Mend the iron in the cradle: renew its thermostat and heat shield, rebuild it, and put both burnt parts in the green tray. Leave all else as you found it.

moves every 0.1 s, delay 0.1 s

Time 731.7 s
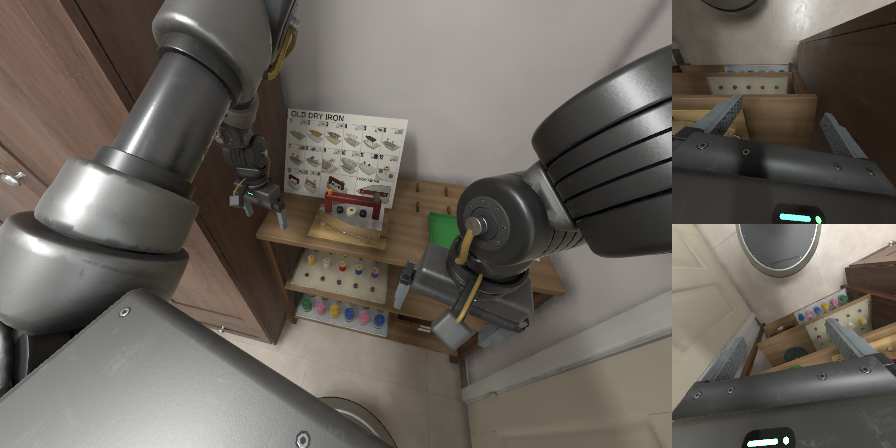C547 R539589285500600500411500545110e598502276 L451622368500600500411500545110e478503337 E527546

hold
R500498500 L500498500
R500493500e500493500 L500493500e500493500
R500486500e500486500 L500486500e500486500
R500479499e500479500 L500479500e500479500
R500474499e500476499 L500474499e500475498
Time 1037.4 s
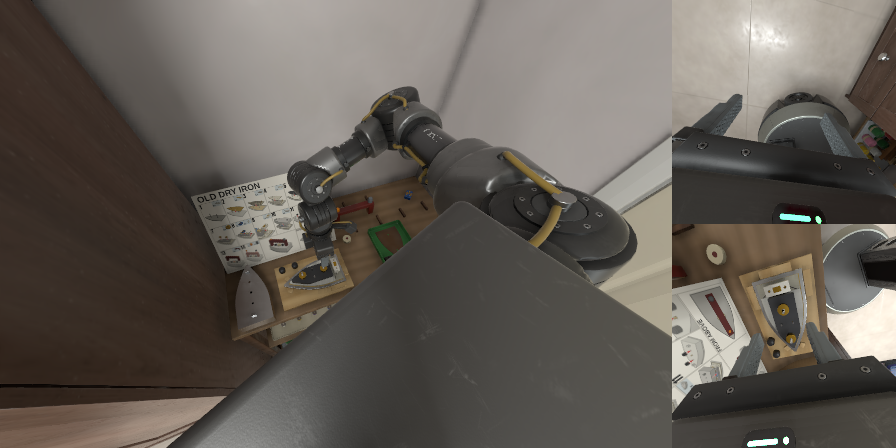C555 R489659335499600500530501405060e532566370 L432763139500600500468500595110e442644182 E460555

R496461491500508500500e481453501
R494470490500507500500e483467499
R494481489e486482498
R494490491499503499500
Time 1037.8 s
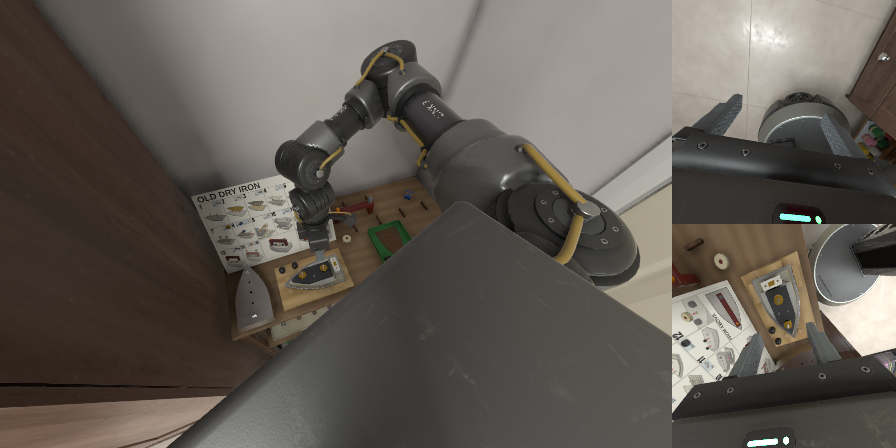C555 R487646331499600501521501402060e526552370 L431763139500600500468500595110e442644182 E460555

R496497495
R498499498
hold
hold
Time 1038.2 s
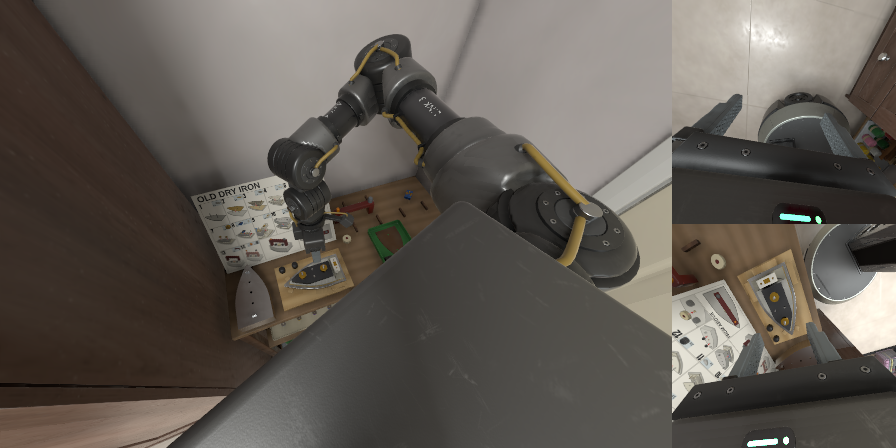C555 R486645330500600500520500402060e524551370 L432763139500600500468500595110e442644182 E460555

R500502500 L500502500
R500508500e501508500 L500508500e500507499
R500517500e501516500 L500516500e500516500
R500525500e501524500 L500524500e499522496
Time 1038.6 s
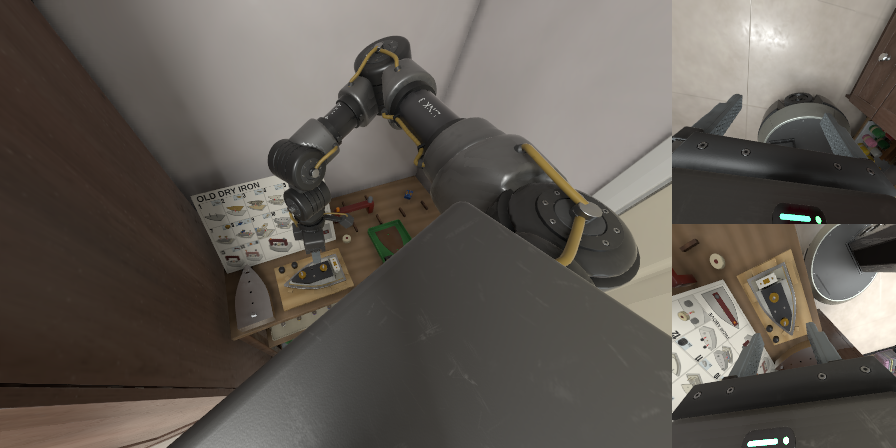C555 R486646330500600500520500402060e524552370 L432764139500600500468500595110e442644182 E460555

R500528500e500527500 L500528500e498521489
R500526500e500526500 L500526499e498521491
R500523500e501523500 L500523499e500522497
R500522500e501522500 L500522500e500523501
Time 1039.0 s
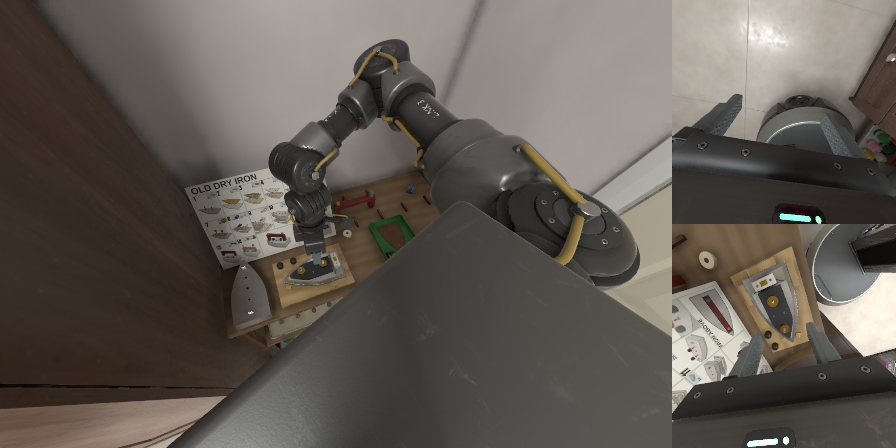C555 R486647330500600500520500402060e524553370 L432765139500600500468500595110e441644179 E460555

R500522500e500522500 L500522500e500523501
R500518500e500518500 L500518500e502524509
R500510500e501511500 L500511500e503520513
hold
